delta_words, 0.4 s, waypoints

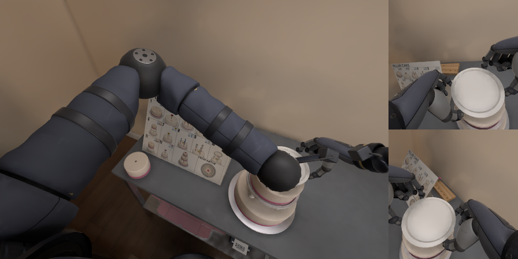R 334 473 277, -34 94 -3, -8 0 100, 43, tips 13 6 124, 14 85 125, 6 44 70, -10 41 62, -21 39 57. L 216 470 266, 31 95 3, 9 0 -100, 42, tips 13 -7 124, 14 -86 125, 6 -44 70, -10 -41 62, -21 -40 56. Base. Head 15 49. Camera 746, 0 75 66, 100 0 0

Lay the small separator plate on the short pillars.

R right 11 up 14 away 2 tipaway 0 open 3t499499500i500503500m500500501r500499501l501500500 L left 22 up 6 away 2 tipaway 0 open 3t500501500i500498500m500500500r500500500l501500500
